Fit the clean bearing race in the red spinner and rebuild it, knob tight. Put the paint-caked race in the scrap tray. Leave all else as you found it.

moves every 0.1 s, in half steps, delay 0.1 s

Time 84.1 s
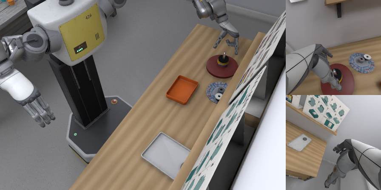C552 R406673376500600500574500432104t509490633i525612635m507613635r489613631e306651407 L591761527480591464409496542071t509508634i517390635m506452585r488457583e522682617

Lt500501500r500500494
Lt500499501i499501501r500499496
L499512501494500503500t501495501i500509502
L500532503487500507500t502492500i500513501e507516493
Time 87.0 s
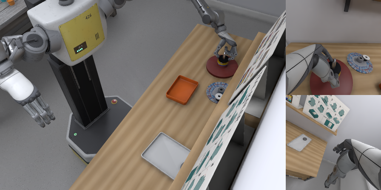C552 R406673376500600500574500432104t509490633i525612635m507613635r489613631e306651407 L592778528472578443408497540029t514481625i517420624m506453577r489457568e524697617

Lt500495498i500504499
Lt500495499
Lt500494499i500505499m500500499
Lt501492498i501506499m500499498r500500499
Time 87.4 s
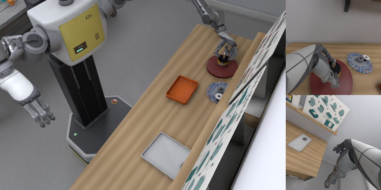C552 R406673376500600500574500432104t509490633i525612635m507613635r489613631e307651407 L592778527472578443408497540028t515481623i517421623m507453574r489456566e524697616

Lt501491498i501507499
Lt501490498m500500498r500499498
Lt501489498i501509498m500500498
Lt501488498r500499498
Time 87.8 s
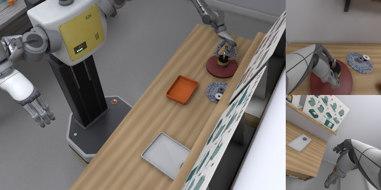C552 R406673376500600500574500432104t509490633i525612635m507613635r489613631e307651407 L592778527472578443408497540028t515481622i517421623m507452572r489455564e524697616

Lt501488498i501511497m500499498
Lt501487498r500499498
Lt501486497i501512496m500500498
L499498501t501486497m500500498r500499498
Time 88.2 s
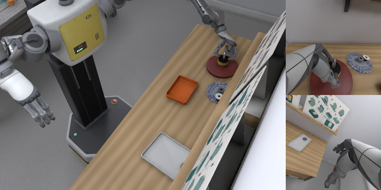C552 R406673376500600500574500432104t509490633i525612635m507613635r489613631e307651407 L592778527472578443408497540028t515481623i517421623m507452570r489454562e524697617

Lt501486497
L499496501t501486497
L499488501t501485497
L499476501t501486497
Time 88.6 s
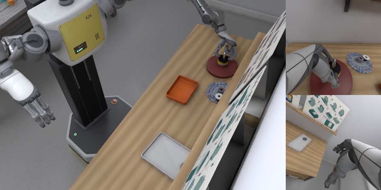C552 R406673376500600500574500432104t509490633i525612635m507613635r489613631e307651407 L592778527472578443408497540028t515480623i517421623m507452568r489453561e524697617

L499462501t501486497
L499454501t501486497
L499450501t501486497
L499450501t501486497
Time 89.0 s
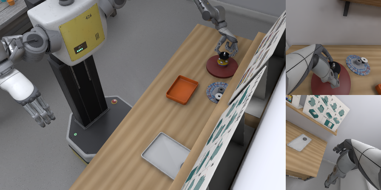C552 R406673376500600500574500432104t509490633i525612635m507613635r489613631e306651407 L592771528472578443408497540028t515480623i517421623m507452568r489453561e523692617

L499448501t501486497
L497444500t501486497i502513496
L487450498500508500500t501486497
L475462494500518500500t501486497
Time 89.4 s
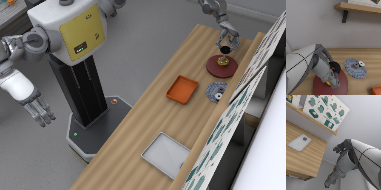C552 R406673376500600500574500432104t509490633i525612635m507613635r489613631e306651407 L591760528472578444409497541028t515480623i517421624m507452568r489453561e522685619

L462480492500528500500t501486497
L452496490500534500500t501486497e501522501
L448508489499538501500t501486497e506532497
L444512487499540501500t501486497e509536495
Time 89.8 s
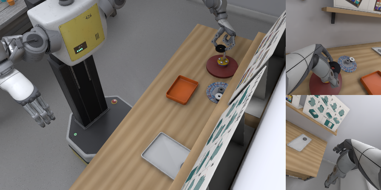C552 R406673376500600500574500432104t509490633i525612635m507613635r489613631e306651407 L583758526462578451419497558028t515480623i517421624m507452568r489453561e521685620

L444516487499540501500t501486497
L444524487500540500500t501486497
L444534487500540500500t501486497
L444546487500538500500t501486497
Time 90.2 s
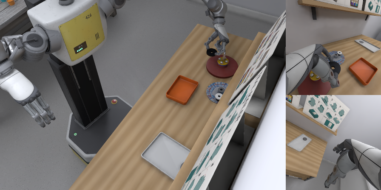C552 R406673376500600500574500432104t509490633i525612635m507613635r489613631e306650408 L571762524449578464439497579028t515480623i517421624m507452568r489453561e522692619

L444554487500538500500t501486497
L444558487500538500500t501486497
L449554487500536500500t501486497
L456548489500534500500t501486497
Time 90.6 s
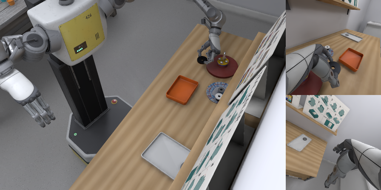C552 R406673376500600500574500432104t509490633i525612635m507613635r489613631e306650408 L559774521441578479463497593028t515480623i517421624m507452568r489453561e524704615

L471548492500524500500t501486497
L480556497500512500500t501486497e505540479
L486556500t501486497e502534484
L494548500t501486497e499530487
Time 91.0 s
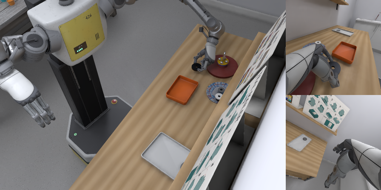C552 R406673376500600500574500432104t509490633i525612635m507613635r489613631e306650408 L553786520438578488477497597028t515480623i517421624m507452568r489453561e525715610

L497538500t501486497
L499526501t501486497
L499514501t501486497
Lt501486497
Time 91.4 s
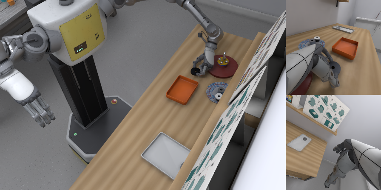C552 R406673376500600500574500432104t509490633i525612635m507613635r489613631e306650408 L553793520438577488477497597028t515480623i517421624m507452568r489453561e525720608

Lt501486497
L499498501t501486497
Lt501486497
Lt501486497
Lt500490498i501509497
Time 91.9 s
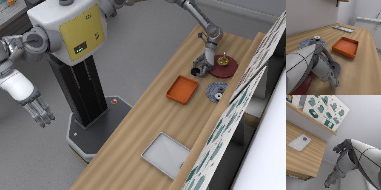C552 R406673376500600500574500432104t509490633i525612635m507613635r489613631e306650408 L553794520438578488477497597028t515480623i517421624m507452568r489453561e524721608

Lt500497499i500503499
Lt500500501i500499500
Lt500501501
Lt500502502i500498500
hold
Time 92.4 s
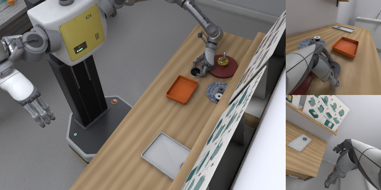C552 R406673376500600500574500432104t509490633i525612635m507613635r489613631e306650408 L553794520438578488477497597030t514482624i517420623m507452568r489453561e524721608

Lt499504504i500496501
Lt499505504i500495503m500500501r500501501
Lt499503502i499495504m500501506r500502505
Lt500500499m500502508r500501506
Li500499501m500501507r500501506
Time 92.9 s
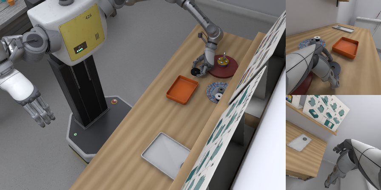C552 R406673376500600500574500432104t509490633i525612635m507613635r489613631e306650408 L553794520438578488477497597036t513485628i516414626m507452570r489454562e524720608

L497496500m499500504r500501504
L497490500m499500503r500501504
L499470501m500500503r500501503
L501448501
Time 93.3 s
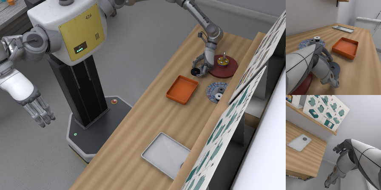C552 R406673376500600500574500432104t509490633i525612635m507613635r489613631e306650408 L553793520438578488477497597035t514485626i516413627m507453577r489456569e524720608

L510430505502496496500
L522422506503492489500m500500501
L537424510508486479500
L548428513511482473500e501418518
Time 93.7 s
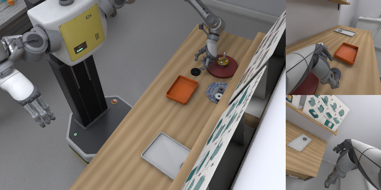C552 R406673376500600500574500432104t509490633i525612635m507613635r489613631e306650408 L556780521442580487474497596035t514485626i516413627m507453580r489456571e525711612

L553430513511480471500e498418516
Re504506493 L556434513509478469500e494422514
L556446513509478469500
L555458514509480469500
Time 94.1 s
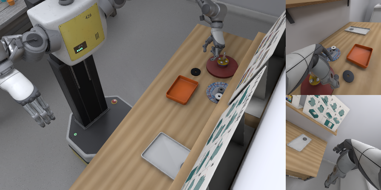C552 R406673376500600500574500432104t509490633i525612635m507613635r489613631e306650408 L570765524464593487457496590035t514485626i516413627m507453580r489456571e524693616

L556470513511480468500
L555482511511480468500
L549488511509482472500
L544492511509484475500
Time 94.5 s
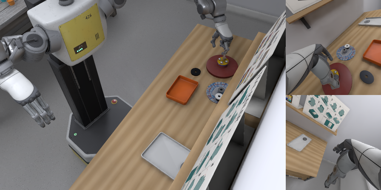C552 R406673376500600500574500432104t509490633i525612635m507613635r489613631e306651407 L583760526487599491444501583035t514485626i516413627m507453580r489456571e523684617

L531496507506486478500
L520500503505488482500
L515506505503492489500
L513510505
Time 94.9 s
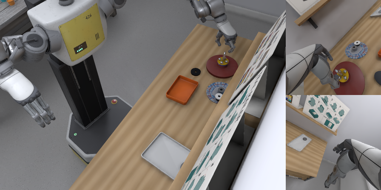C552 R406673376500600500574500432104t509490633i525612635m507613635r489613631e306651407 L590759527502600495437505578035t514485626i516413627m507453580r489456571e522685618

L507508504
hold
L499498501501500499500
hold
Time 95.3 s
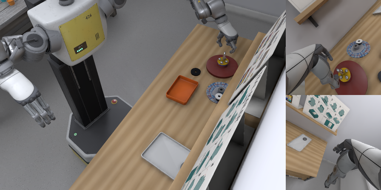C552 R406673376500600500574500432104t509490633i525612635m507613635r489613631e306651407 L591761528503600495437505577035t514485626i516413627m507453580r489456571e523687618

hold
hold
Lt499503503i500496504m499500506
Lt498510507i503487508m499495525
Lt496519507i504480507m498471546
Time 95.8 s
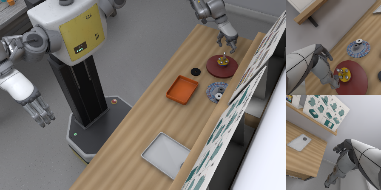C552 R406673376500600500574500432104t509490633i525612635m507613635r489613631e306651407 L591761528503600496437505577036t513485627i516412628m507454581r489456571e523687618

Lt496520504i507481503m499446547
Li506491501m498443529
Li505496500m503463509
Lt500503500i503498500m502481501
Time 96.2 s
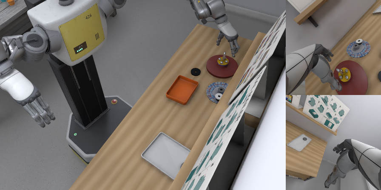C552 R406673376500600500574500432104t509490633i525612635m507613635r489613631e306651407 L591761528503600496437505577093t509507634i523390635m505406635r489456571e523687618

Lm502492500
hold
L499504501t501496501i500502501m500502500
L499524501t501493501i500505501m500507500
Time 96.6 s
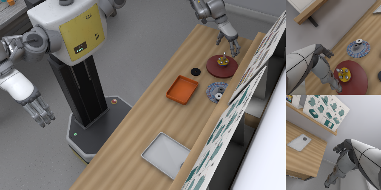C552 R406673376500600500574500432104t509490633i525612635m507613635r489613631e306651407 L591761528503600496437505577104t509509633i526388635m507387636r489456571e523687618

L499550501t502490500i500508500m500510499
L497570503499500499500t502490500i500510500m500511500
L498578504t502491500i500509499m500511500
L498570504t501496500i500509500m500505500
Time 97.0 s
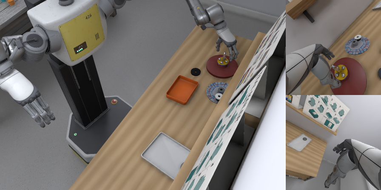C552 R406673376500600500574500432104t509490633i525612635m507613635r489613631e306651407 L591772528504600496437506577083t511498634i526399636m506399635r489456571e523694617

L497558503t501496500i500504500m500505500
L497540500t499500500i500501500m500501500
L499526501t500494500i500502500m500504500
L499512501t500499500i500501500m500501500
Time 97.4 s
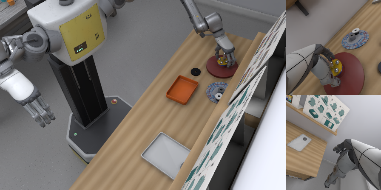C552 R406673376500600500574500432104t509490633i525612635m507613635r489613631e306651407 L591784528504600495437506577073t511494634i526404636m506404635r489456571e523704616

Lt500497500m500502500
Lt500490500i500505500m500506500r500500498
Lt500501500i500501500m501500500r500500501
L497498500t500501500m500501500
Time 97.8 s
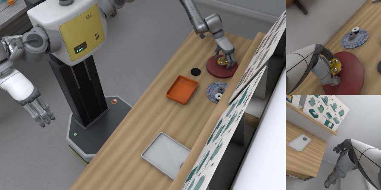C552 R406673376500600500574500432104t509490633i525612635m507613635r489613631e306651407 L591785528504600495437506577063t512487634i526408636m506409635r489456570e523706616

L499498499t500501500i500502500m500502500
Lt501494500i500506500m500508500
Lt502490500i500510500m500510500
Lt502489500i500511500m500511500
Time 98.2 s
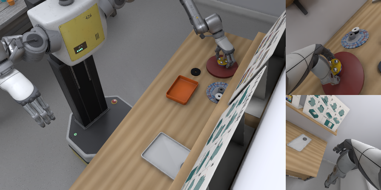C552 R406673376500600500574500432104t509490633i525612635m507613635r489613631e306651407 L591785528504600495437506577061t512488634i526410636m507411635r489456572e523706616

Lt502490500i500511500m500511500
Lt500500499i500501500m500501500
Lt500492498i499502499m500503498r500500498
Lt501484497i499505498m500505497r500500497
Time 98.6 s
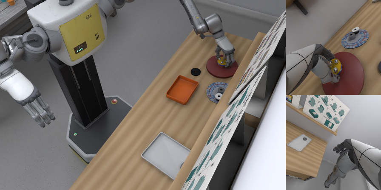C552 R406673376500600500574500432104t509490633i525612635m507613635r489613631e306651407 L592785528504600495437506577050t513484634i526418636m507418636r489456572e523706616

Lt501480497i499508498m500508497
Lt501482497r500500497
Lt501481497i499509499m500510498r500500497
Lt501482497r500500497
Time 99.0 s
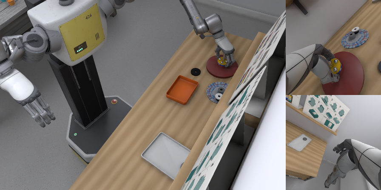C552 R406673376500600500574500432104t509490633i525612635m507613635r489613631e306651407 L591785528504600495437506577047t513481634i526418635m507418635r489456568e523706616

Lt501482497r500499497
Lt501481497r500499497
Lt501481497r500499497
Lt501481497r500499497
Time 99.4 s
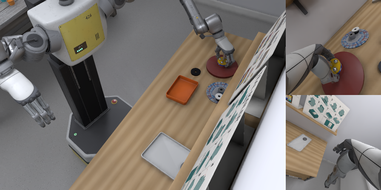C552 R406673376500600500574500432104t509490633i525612635m507613635r489613631e306651407 L591785528504600495437506577047t513481634i525418635m507418635r489455564e523706616

L497494500t501481497r500499497
L497486500t501481497
L499474501t501481497r500499498
L499462501t501481497r500499499
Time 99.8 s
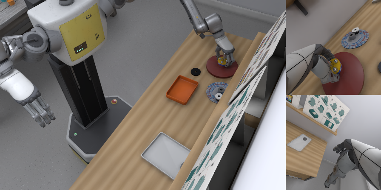C552 R406673376500600500574500432104t509490633i525612635m507613635r489613631e306651407 L591784528504600495437506577047t513481634i525418635m507418635r489454561e523706616

L497456500t501481497
L497454500t501481497
L499454501t501481497
L497456500t501481497
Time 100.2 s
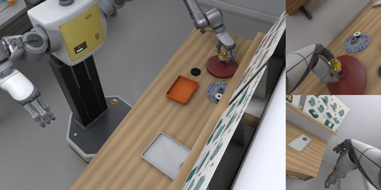C552 R406673376500600500574500432104t509490633i525612635m507613635r489613631e306651407 L592776528504600495437506577047t513481634i525418635m507418635r489453560e523699617

L499456501t501481497
L499456501t501481496m499510497
L497454500t501481496
L497452500t501481496
